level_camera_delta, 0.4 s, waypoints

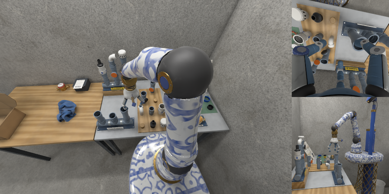R -81 559 392, -1 100 0, -96 -1 28, 80, tips 0 -48 146, 42 24 147, -41 24 147. Base. Camera 797, 0 78 62, 100 0 0

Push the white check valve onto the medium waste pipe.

R634559546500500499501t500499500i500500500m499501500 B500500500
